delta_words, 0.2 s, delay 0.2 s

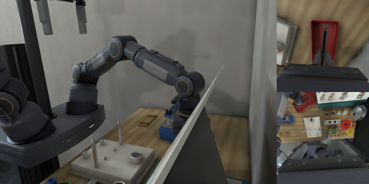R -182 -33 547, 0 100 0, -44 0 -90, 110. L 143 368 590, 0 100 1, 99 0 -11, 15. Base. Camera 445, -2 26 97, 100 7 0

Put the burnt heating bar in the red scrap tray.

R right 0 tipaway 0 L left 5 down 6 near 9 ccw 1 close 6 B500500500
